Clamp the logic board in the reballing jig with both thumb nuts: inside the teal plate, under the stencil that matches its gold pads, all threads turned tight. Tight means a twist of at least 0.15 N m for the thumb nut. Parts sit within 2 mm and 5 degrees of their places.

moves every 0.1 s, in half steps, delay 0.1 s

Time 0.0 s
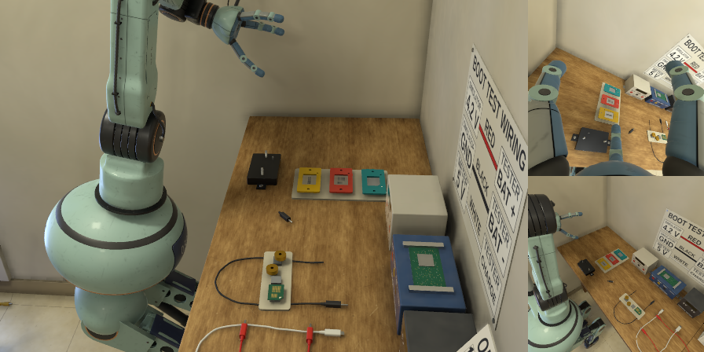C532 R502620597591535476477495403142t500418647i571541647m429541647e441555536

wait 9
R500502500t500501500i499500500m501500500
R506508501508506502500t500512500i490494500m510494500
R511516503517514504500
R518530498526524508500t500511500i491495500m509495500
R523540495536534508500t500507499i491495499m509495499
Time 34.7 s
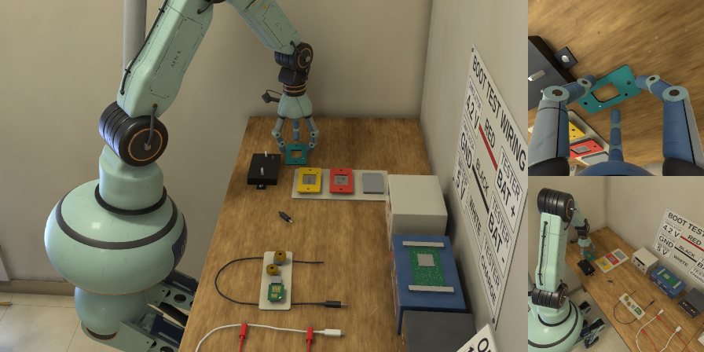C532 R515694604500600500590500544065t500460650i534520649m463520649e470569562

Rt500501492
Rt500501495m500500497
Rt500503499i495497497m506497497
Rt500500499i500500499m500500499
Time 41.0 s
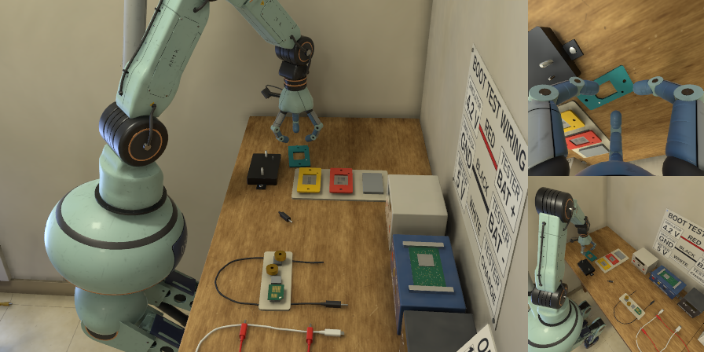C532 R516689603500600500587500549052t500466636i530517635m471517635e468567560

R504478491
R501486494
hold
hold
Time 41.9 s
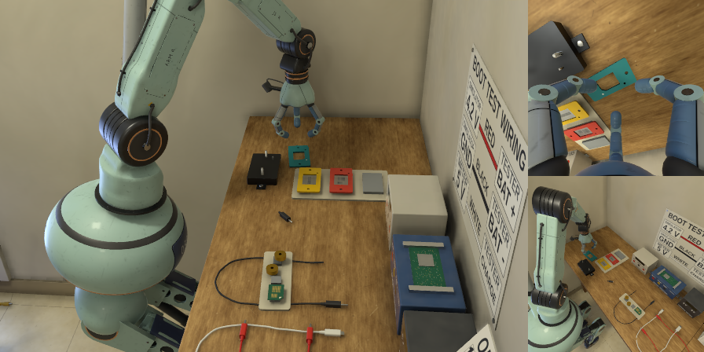C532 R517684601500600500587500549066t500459640i536520640m465520640e466565558

Ri528516504m472516504
hold
Rt500493499i510506498m490506498
hold
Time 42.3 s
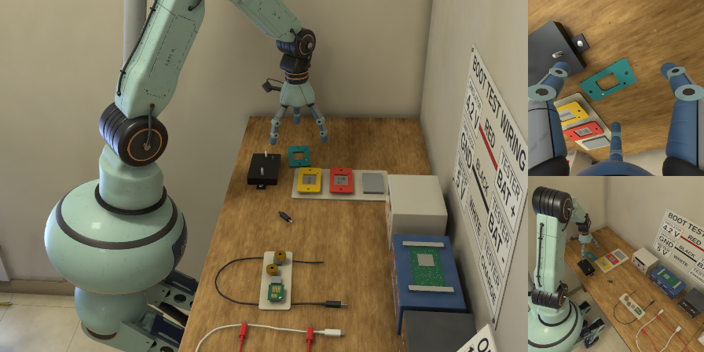C532 R517684601500600500587500549138t500422647i567538648m434538648e466565558

hold
Rt500501500i497498500m503498500
Rt500515499i489494500m511494500
Rt500512499
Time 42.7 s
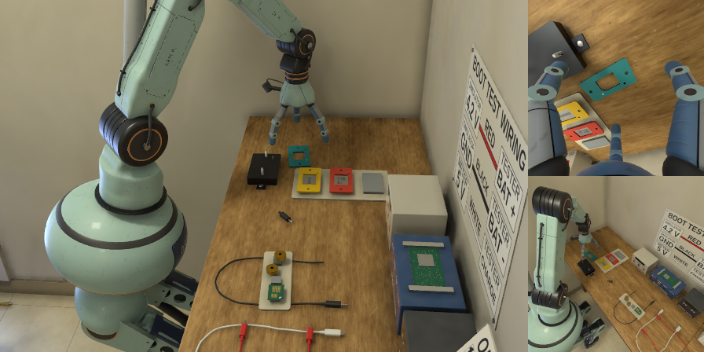C532 R517684601500600500587500549141t500421647i568539647m432539647e466565558

Rt500510500i490495500m510495500
Rt500504500i490494500m510494500
Rt500504500i490494500m510494500
Rt500505500i490494500m510494500
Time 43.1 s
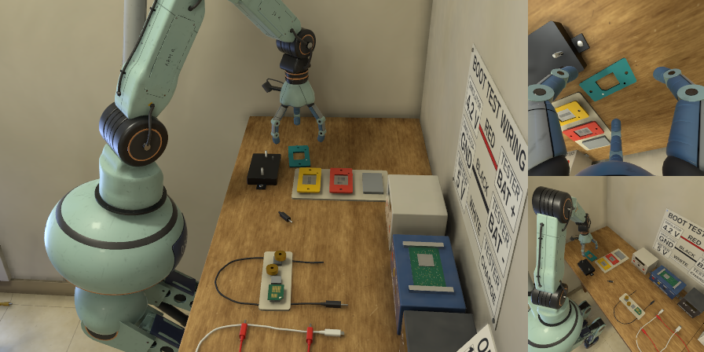C532 R517684601500600500587500549112t500435647i555532647m445532647e466565558

Rt500506500i490494500m510494500
Rt500507500i492495500m509495500
Rt500508500i496498500m504498500
Rt500509500i497498500m503498500
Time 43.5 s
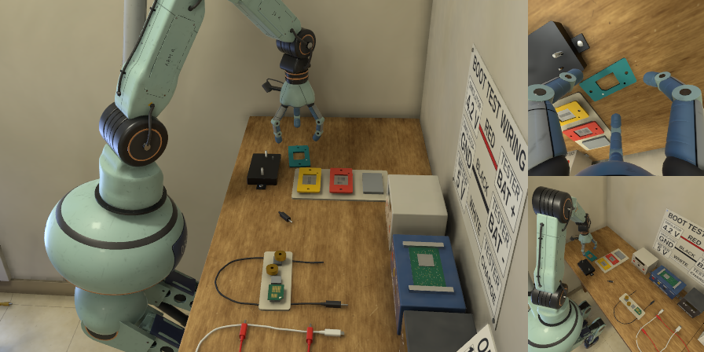C532 R517684601500600500587500549090t500442647i544525647m456525647e466565558

Rt500509500
Rt500502500i492495499m508495499
Rt500501500i499500500m501499500
Rt500502500
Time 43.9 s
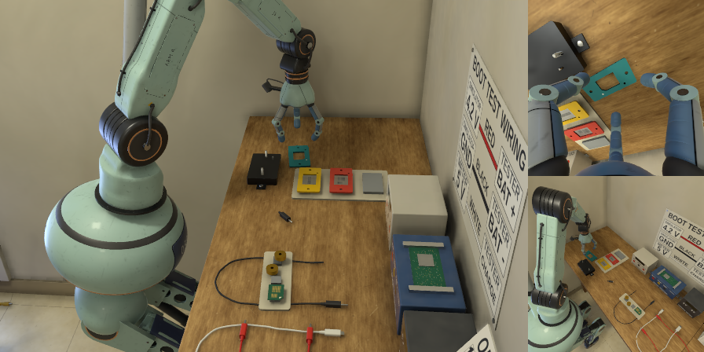C532 R517684601500600500587500549078t500450647i539523646m461523646e466565558

Ri503502500m497502500
hold
hold
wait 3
R500522500500498500500
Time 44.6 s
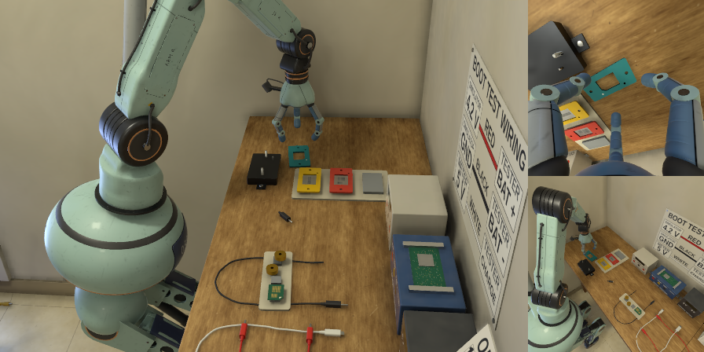C532 R517684601500600500587500549080t500452647i542524646m459524646e466565558

R500542500
R501546502
R501540502
R500534500
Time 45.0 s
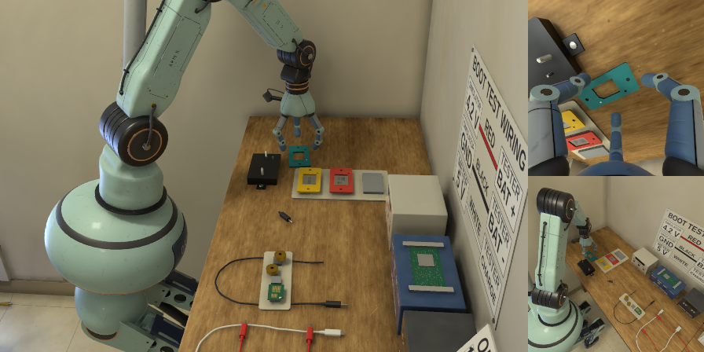C532 R517693601500600500587500550080t500452647i542524646m459524646e469568560

R500526500
R499514498
hold
R500500500
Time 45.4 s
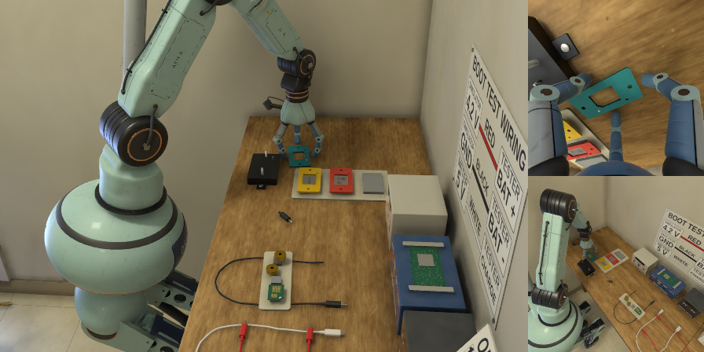C532 R517697601500600500587500549080t500452647i542524646m459524646e472570562

hold
Rt500506500i495497500m505497500
Rt500512500i490494500m510494500
Rt500512500i490494500m510494500
Rt500513499i490494500m510494500
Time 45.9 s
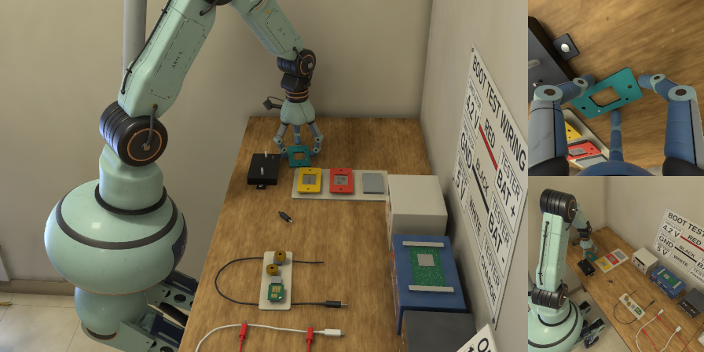C532 R516697601500600500587500550067t500459647i536521647m464521647e472570562

Rt500508500i490494500m510494500
Rt500503499i497498499m503498499
Rt500508498i491495498m509495498
Ri492495497m509495497
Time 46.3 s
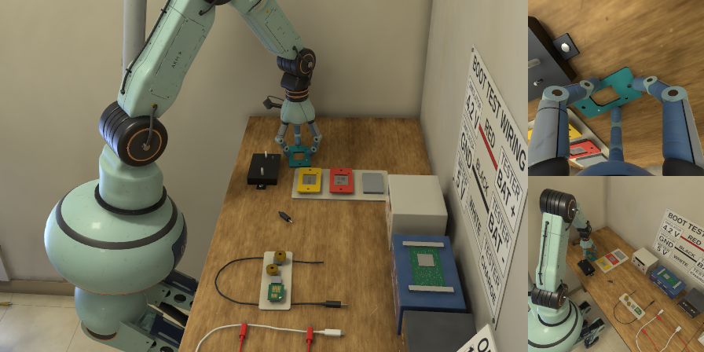C532 R517697601500600500587500550053t500466646i530517646m469518647e472570562

Rt500507498
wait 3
R500502500
R500500500
hold
R500498500
R500496500
R500494500
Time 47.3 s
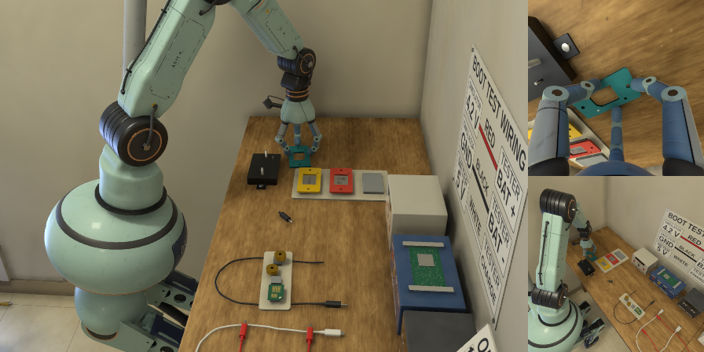C532 R517696601500600500587500550050t500467646i528516646m471519647e472570562

R500492500
R500492500
R499492498
R500494500
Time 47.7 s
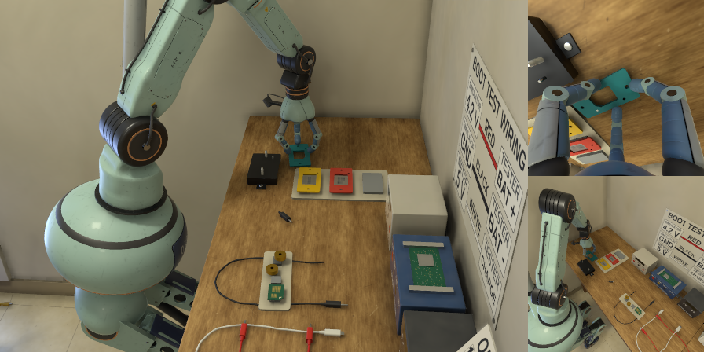C532 R517695601500600500587500550049t500467646i527515645m471519647e471569561

hold
hold
hold
R500496500
R499492498
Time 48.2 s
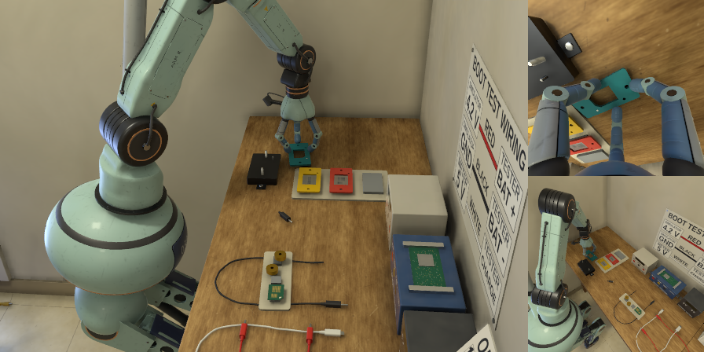C532 R517694601500600500587500550049t500467646i527515645m471519647e471569561

R500488500
R500484500
R500482500
R500482500
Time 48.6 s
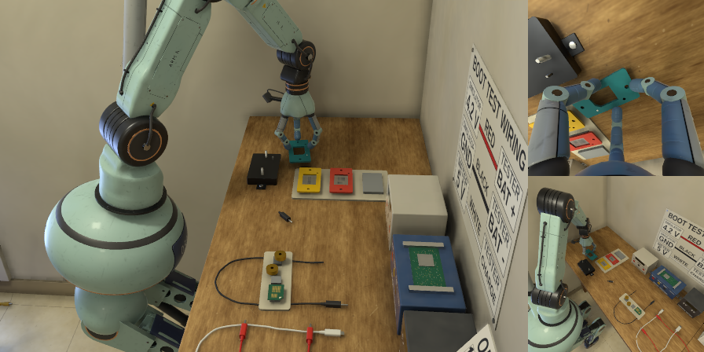C532 R517691601500600500587500550049t500467646i527515645m471519647e469568560

R500484500
R500484500
R500486500
R500490500
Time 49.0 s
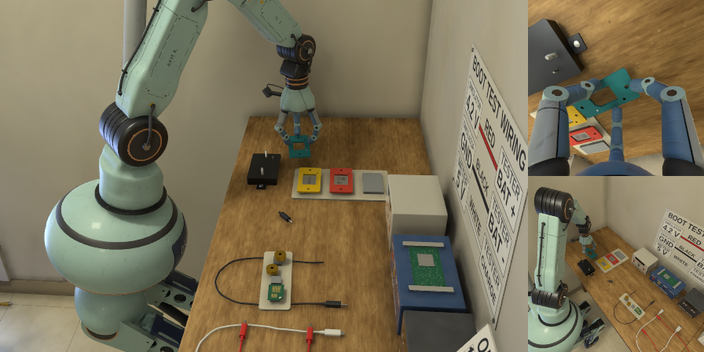C532 R517688601500600500587500550049t500467646i527515645m471519647e467567559

hold
hold
hold
R496494498
R491490494500502500500
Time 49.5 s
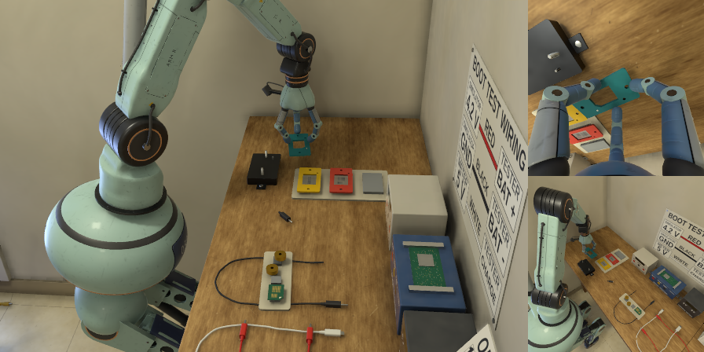C532 R516687601500600500587500550049t500467646i527515645m471519647e467566558

R483490487500504500500
R475490483500504500500
R470492478498504501500
R470494478498504501500
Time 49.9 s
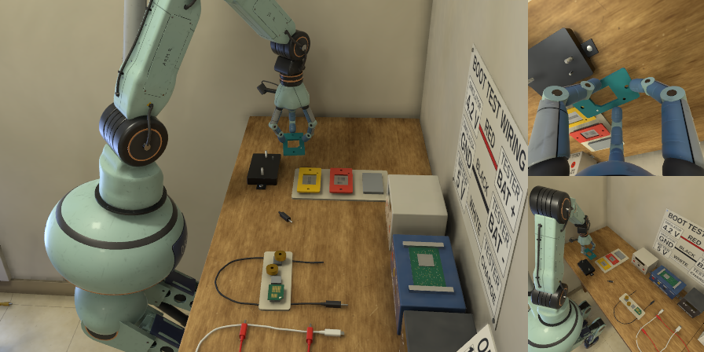C532 R512684598500600500588500547049t500467646i527515645m471519647e463564556

R470496478498504501500
R469498477498504501500
R469500477500506500500
R469500477498506501500
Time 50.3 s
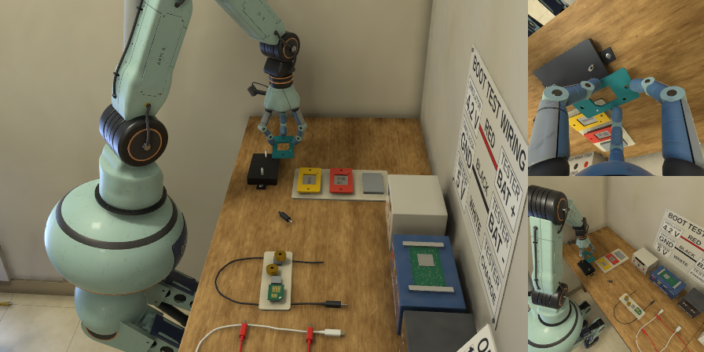C532 R505684593500600499590501544049t500467646i527515645m471519647e458561552

R470500478498504501500
R468502480498504501500
R470502478498504501500
R471504480500504500500
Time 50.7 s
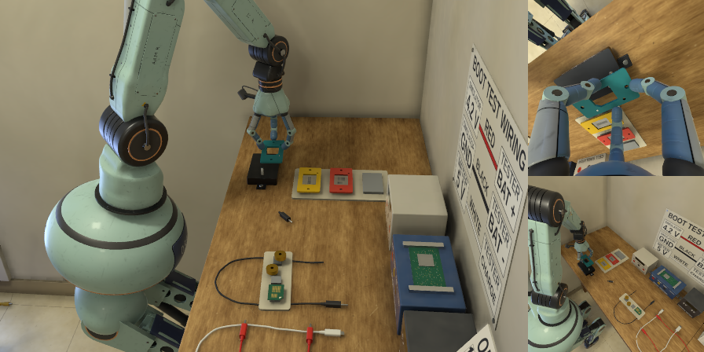C532 R499684588500600498591501541049t500467646i527515645m471519647e454559549

R478506483500504500500
R483508487
hold
hold
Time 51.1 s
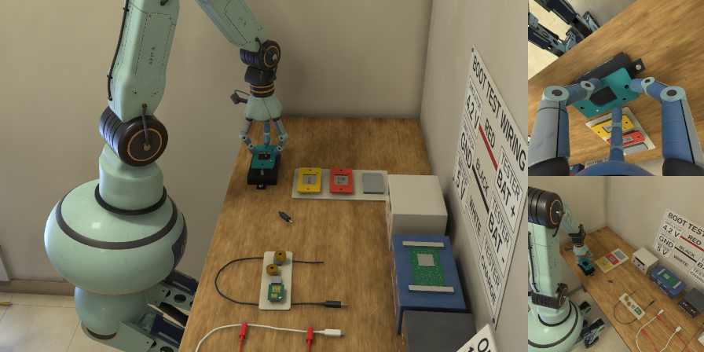C532 R494685584500600498592501539049t500467646i527515645m471519647e451558546

R500500500
hold
R500500500500502500500
R500502500
R500506500500502500500
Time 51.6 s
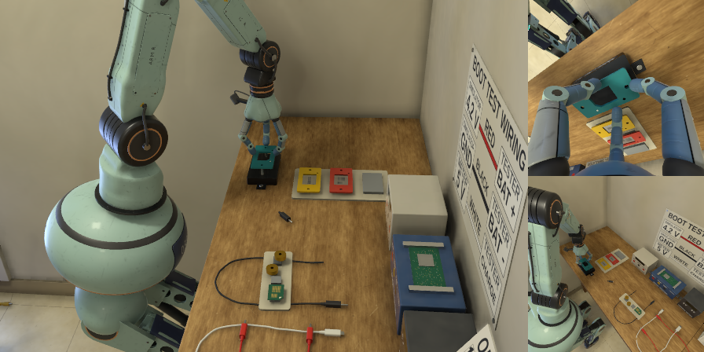C532 R494685584500600498592501538049t500467646i527515645m471519647e451558546

R502506499500502500500
R502506499
R500506500
R500506500
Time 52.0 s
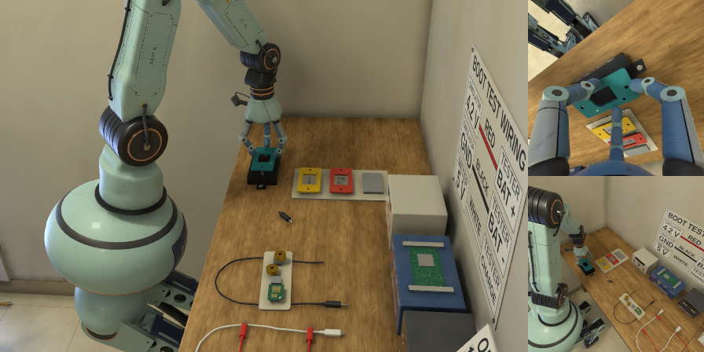C532 R494687584500600498593501537049t500467646i527515645m471519647e452558547

hold
hold
hold
R500504500
R500510500
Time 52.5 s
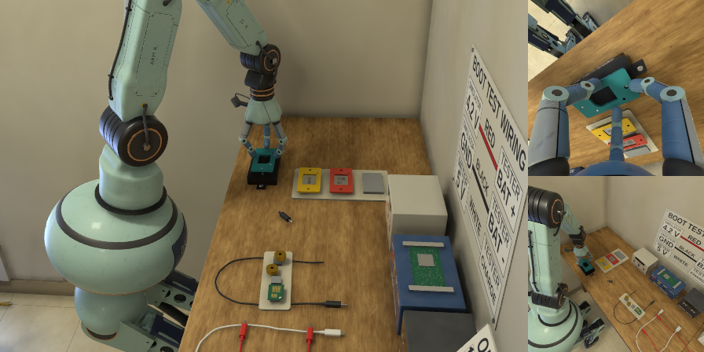C532 R494688584500600498593501537049t500467646i527515645m471519647e452558547

R500512500
R500512500
R499512498
R499510498
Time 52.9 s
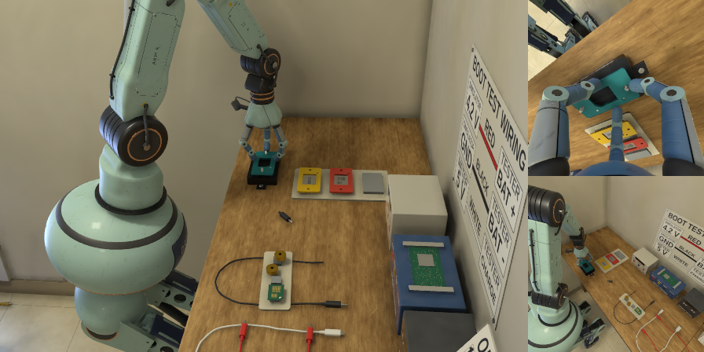C532 R494690584500600498593501537049t500467646i527515645m471519647e454559549

R500506500
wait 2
Ri496499499m506494498
Rt500501500i500501500m502496499
Rt500491500i509506501m493501500
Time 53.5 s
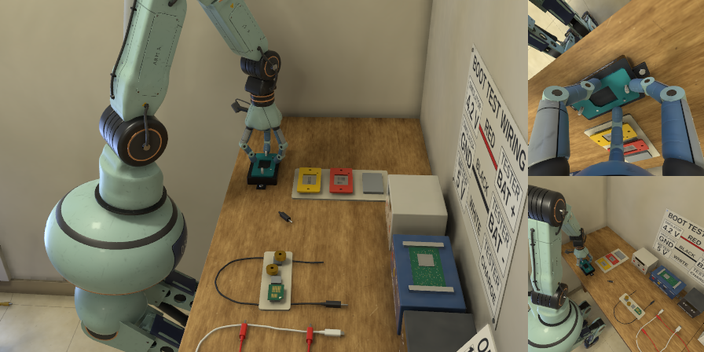C532 R494691584500600498593501537049t500468646i527515645m471519647e455560549

Rt500485500i514509501m488504500
Rt500485500i514508501m487506500
Rt500491500
Rt500497500
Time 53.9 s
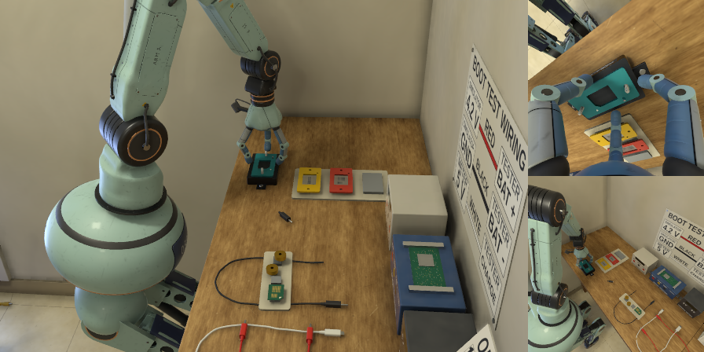C532 R494691584500600498593501537075t500453646i539522646m461523647e455560549

hold
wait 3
R500498500
R500496500
R500494500
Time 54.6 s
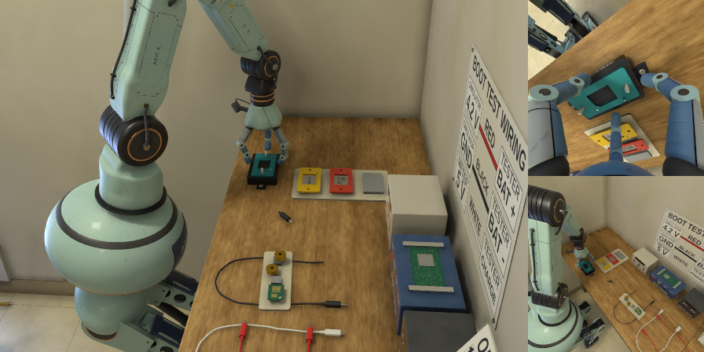C532 R494691584500600498593501537080t500452646i541524646m458524646e455560549

R500490500
R500480500
R500474500
R500472500
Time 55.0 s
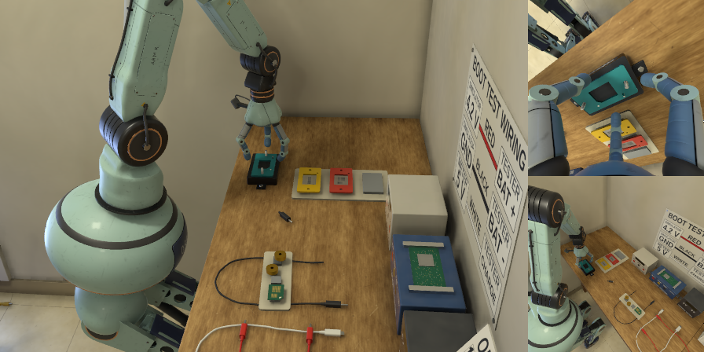C532 R494688584500600498593501537080t500452646i541524646m458524646e453559548

R500474500
R500484500
hold
hold
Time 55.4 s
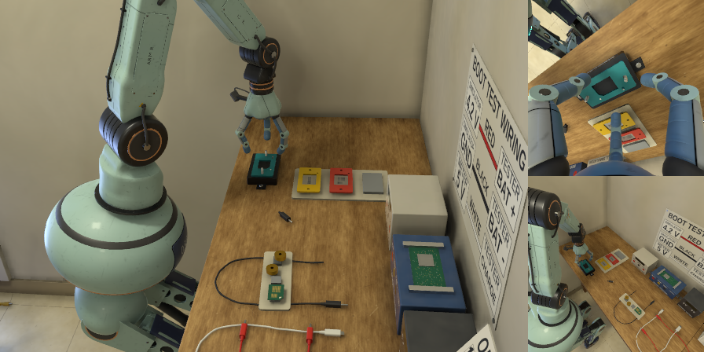C532 R494683584500600498593501537080t500452646i541524646m458524646e449557545

hold
Rt500495502i505503502m496502502
Rt500486503i514508503m486508503
Rt500475502i523514501m477513501
Rt500473499i524514498m476514498
Rt500482498i517510497m483510497
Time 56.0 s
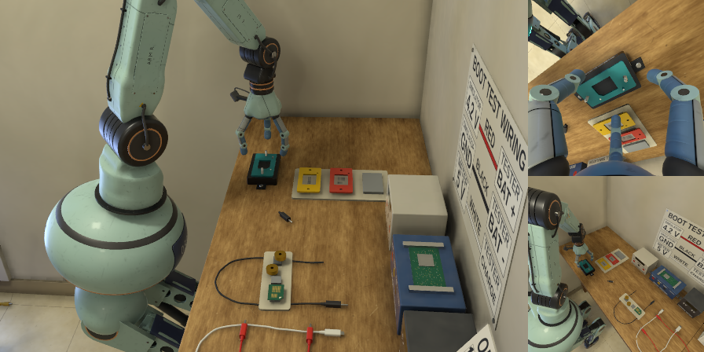C532 R494683584500600498593501537108t500439649i554531649m446531649e449557545

Rt500489498i509505498
Rt500494498
Rt500496499
Rt500499500
